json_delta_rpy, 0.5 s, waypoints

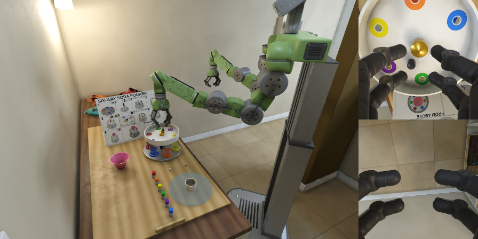R 495 -480 193, 0 0 -100, 75 66 0, 34, tips 19 -25 130, 18 25 130, -18 24 130, -18 -25 130. L 599 268 196, 0 1 -100, 79 61 1, 27, tips 19 21 147, 18 -22 147, -18 -21 147, -18 21 146. Base. Camera 139 1122 719, 34 -82 -46, -93 -38 -1

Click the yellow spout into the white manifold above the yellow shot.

{"right": {"position": {"x": 0.1, "y": 1.0, "z": 0.4}, "rotation": {"roll": -0.1, "pitch": -0.1, "yaw": 0.0}, "thumb": {"thumb_x": 0.0, "thumb_y": -0.5, "thumb_z": 0.0}, "index": {"index_x": 0.0, "index_y": 0.7, "index_z": 0.4}, "middle": {"middle_x": 0.0, "middle_y": 0.3, "middle_z": 0.1}, "ring": {"ring_x": 0.0, "ring_y": -0.3, "ring_z": 0.1}}, "left": {"position": {"x": -49.8, "y": 134.9, "z": -22.7}, "rotation": {"roll": -0.4, "pitch": -0.2, "yaw": 34.8}, "thumb": {"thumb_x": 0.0, "thumb_y": 0.1, "thumb_z": 0.0}, "index": {"index_x": 0.0, "index_y": -0.3, "index_z": 0.0}, "middle": {"middle_x": 0.0, "middle_y": -0.3, "middle_z": 0.0}, "ring": {"ring_x": 0.0, "ring_y": 0.3, "ring_z": 0.0}}, "base": {"forward": 0.2, "left": 0.0, "turn_left": 0.0}}
